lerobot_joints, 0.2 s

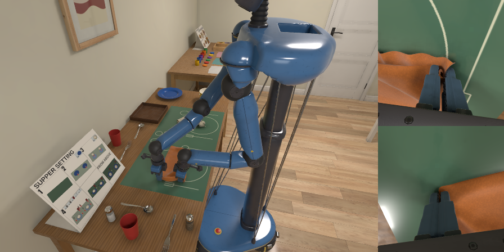R joints -51 43 30 -1 -73 -129, 438 214 774, 1 -3 -100, 1 -100 3, 3. L joints 7 -24 115 13 -82 -8, 320 195 778, 18 -20 -96, 1 98 -20, 10. Torso joints 706. Base. Camera 53 1017 1719, 21 -80 -56, -97 -25 -1
{"right_j1.pos": -50.7, "right_j2.pos": 42.7, "right_j3.pos": 29.6, "right_j4.pos": -1.4, "right_j5.pos": -73.5, "right_j6.pos": -129.3, "right_grip.pos": 4, "left_j1.pos": 7.1, "left_j2.pos": -24.5, "left_j3.pos": 115.4, "left_j4.pos": 13.1, "left_j5.pos": -82.1, "left_j6.pos": -7.7, "left_grip.pos": 11, "t1.pos": 705.7, "forward.pos": 0.0, "left.pos": 0.0, "turn_left.pos": 0.0}

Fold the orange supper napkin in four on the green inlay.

{"right_j1.pos": -50.7, "right_j2.pos": 42.6, "right_j3.pos": 29.3, "right_j4.pos": -1.4, "right_j5.pos": -73.1, "right_j6.pos": -129.3, "right_grip.pos": 0, "left_j1.pos": 7.1, "left_j2.pos": -24.4, "left_j3.pos": 115.4, "left_j4.pos": 13.2, "left_j5.pos": -82.2, "left_j6.pos": -7.7, "left_grip.pos": 6, "t1.pos": 705.4, "forward.pos": 0.2, "left.pos": 0.0, "turn_left.pos": 0.0}
